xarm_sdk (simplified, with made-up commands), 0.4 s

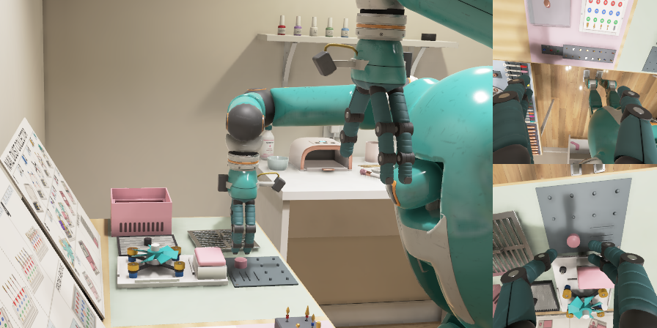R 429 -156 58, 1 0 -100, 8 100 0, 46, tips 0 -36 146, 12 28 147, -12 28 147. L 383 302 318, 0 0 -100, 0 -100 0, 126, tips 0 75 145, 12 -74 147, -12 -74 147. Base. Camera 746 1070 481, -25 -95 -21, -97 25 4
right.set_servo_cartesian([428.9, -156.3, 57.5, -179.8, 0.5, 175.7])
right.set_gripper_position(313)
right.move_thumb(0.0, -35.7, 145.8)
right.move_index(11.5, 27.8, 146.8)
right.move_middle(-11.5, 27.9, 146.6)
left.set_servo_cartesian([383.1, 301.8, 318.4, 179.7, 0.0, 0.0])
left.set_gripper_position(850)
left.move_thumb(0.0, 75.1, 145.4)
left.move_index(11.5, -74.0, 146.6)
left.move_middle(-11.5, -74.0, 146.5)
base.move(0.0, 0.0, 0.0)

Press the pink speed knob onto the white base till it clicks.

right.set_servo_cartesian([421.9, -160.9, 43.4, -179.7, 0.3, 175.7])
right.set_gripper_position(163)
right.move_thumb(0.0, -23.1, 144.2)
right.move_index(11.5, 19.9, 145.3)
right.move_middle(-11.5, 19.9, 145.1)
left.set_servo_cartesian([383.3, 302.0, 318.3, 179.8, 0.0, 0.0])
base.move(0.0, -0.1, 0.0)
